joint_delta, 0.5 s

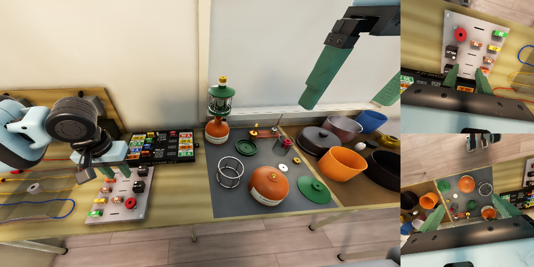R joints 8 135 60 110 -41 98 -124, 365 -231 363, 0 0 -100, 0 100 0, 110. L joints 125 52 -93 120 93 -89 68, 445 221 86, 1 0 -100, 1 100 0, 39. Torso joints 367. Base. Camera 211 -7 453, 73 -6 -68, -8 -100 0

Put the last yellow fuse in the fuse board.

L454642486609446522468500 B500500500
